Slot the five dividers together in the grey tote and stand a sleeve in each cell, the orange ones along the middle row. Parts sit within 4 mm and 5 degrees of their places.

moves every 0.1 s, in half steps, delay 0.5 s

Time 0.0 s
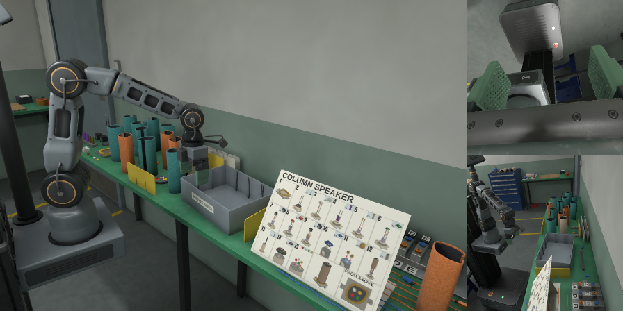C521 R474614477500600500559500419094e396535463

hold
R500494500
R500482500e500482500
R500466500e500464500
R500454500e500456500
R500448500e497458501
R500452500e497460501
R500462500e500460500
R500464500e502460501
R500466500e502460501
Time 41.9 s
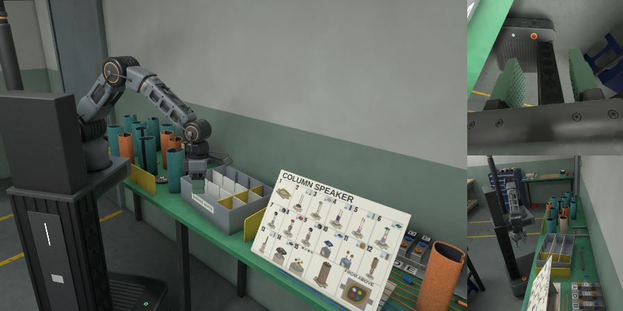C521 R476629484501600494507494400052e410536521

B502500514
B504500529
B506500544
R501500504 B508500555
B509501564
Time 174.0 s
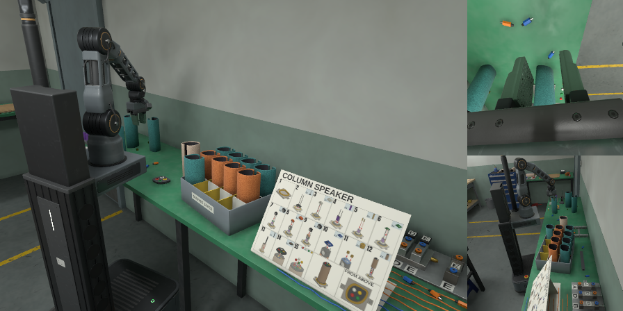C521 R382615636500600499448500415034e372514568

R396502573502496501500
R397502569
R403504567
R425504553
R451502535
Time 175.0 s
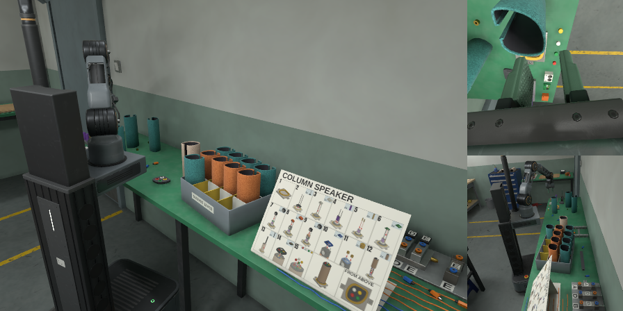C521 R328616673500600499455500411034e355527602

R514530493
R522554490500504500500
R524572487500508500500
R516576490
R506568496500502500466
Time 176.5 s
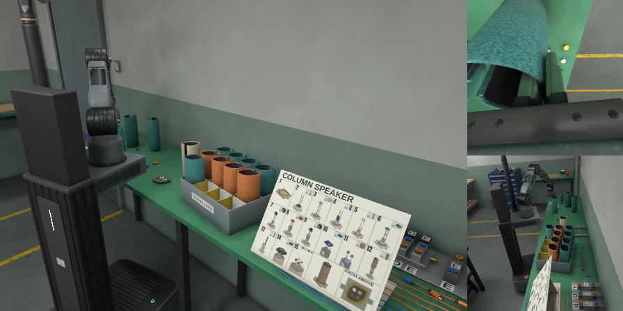C521 R330641672500600500451500413007e352535612

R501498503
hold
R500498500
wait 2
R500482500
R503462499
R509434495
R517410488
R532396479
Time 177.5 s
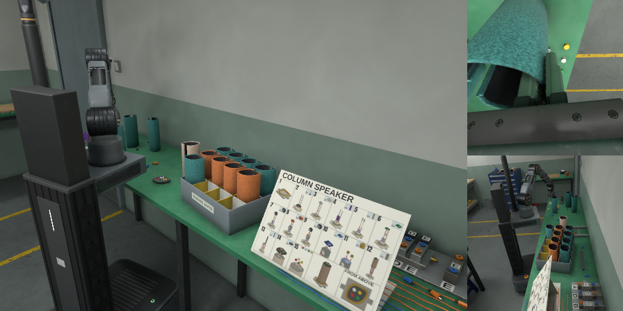C521 R330640673500600499451500413007e353535612

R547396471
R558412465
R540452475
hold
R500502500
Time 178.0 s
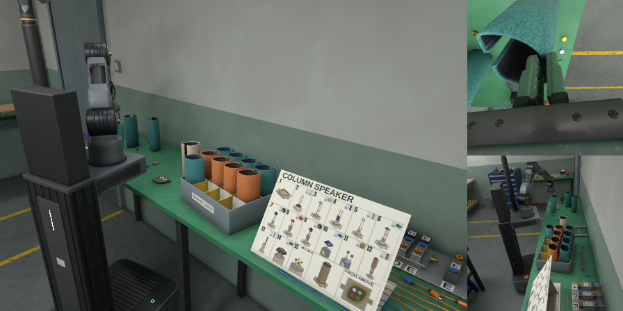C521 R333624671500600500451500413003e355529605

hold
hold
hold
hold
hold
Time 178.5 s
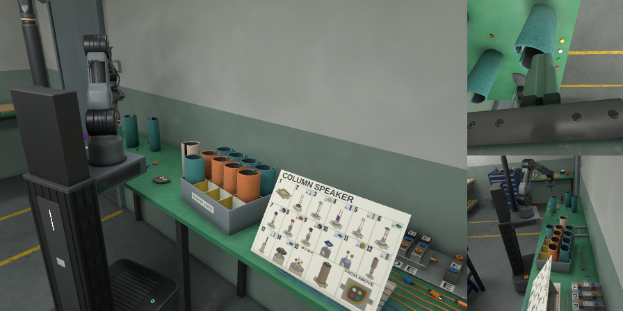C521 R342609665500600500451500413000e362521592

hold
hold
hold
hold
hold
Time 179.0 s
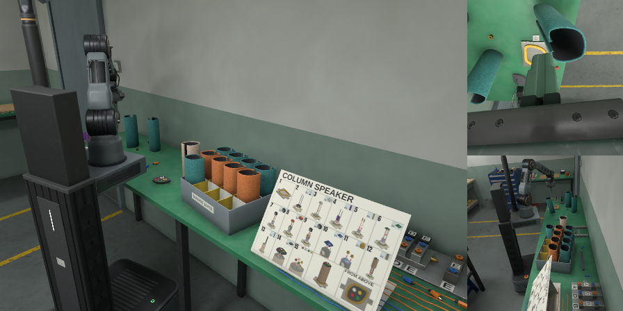C521 R342609665500600500451500413000e362521592

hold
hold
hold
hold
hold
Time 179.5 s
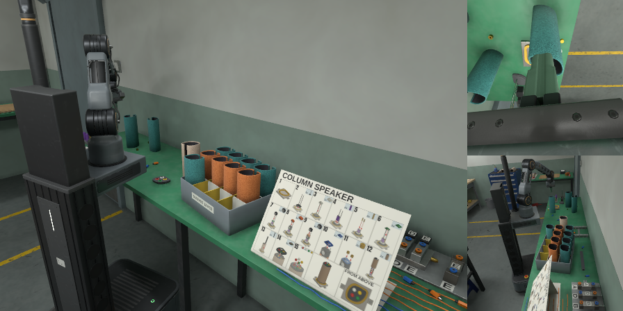C521 R342609665500600500451500413000e362521592

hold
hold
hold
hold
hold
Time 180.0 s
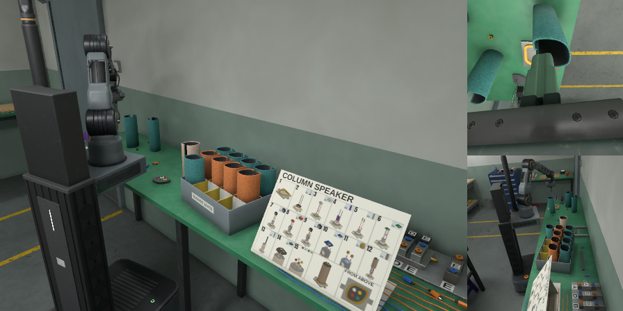C521 R342609665500600500451500413000e362521592

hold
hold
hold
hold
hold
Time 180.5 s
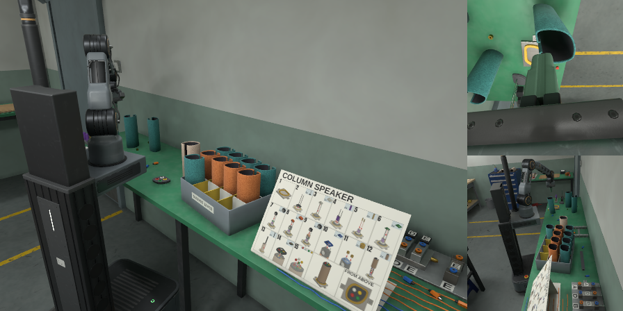C521 R342609665500600500451500413000e362521592

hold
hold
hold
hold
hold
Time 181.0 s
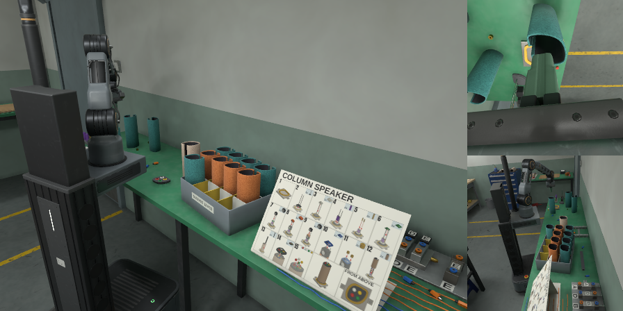C521 R342609665500600500451500413000e362521592

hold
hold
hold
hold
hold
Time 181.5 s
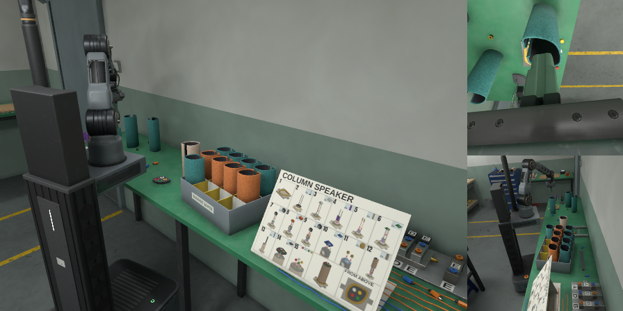C521 R342609665500600500451500413000e362521592

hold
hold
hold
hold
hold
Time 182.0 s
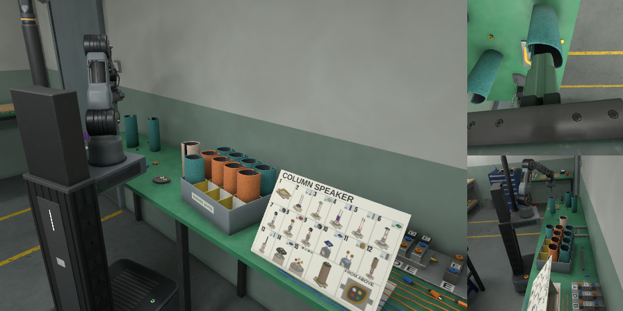C521 R342609665500600500451500413000e362521592

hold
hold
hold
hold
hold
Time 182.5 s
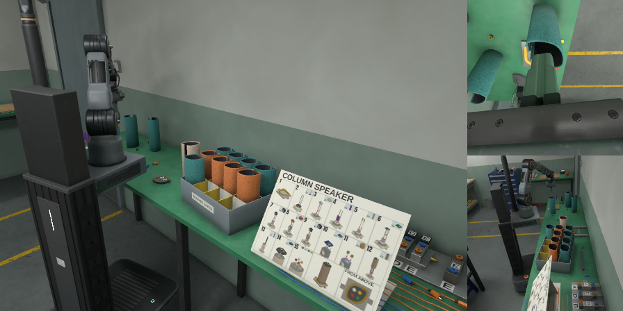C521 R342609665500600500451500413000e362521592

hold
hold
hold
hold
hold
